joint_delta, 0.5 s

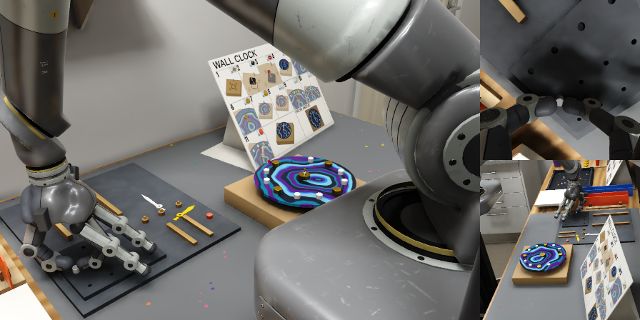R joints -47 51 -26 101 20 45 118, 546 233 26, -4 -4 -100, -61 -79 5, 6, tips 0 -16 158, 30 124 157, 0 13 160, -30 124 157. Torso joints 797. Base. Camera -107 379 529, 71 -55 -44, -62 -79 -1

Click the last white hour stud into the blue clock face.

R500500500500500500500494t500504498i500493506m500493497r500493506 B500500500
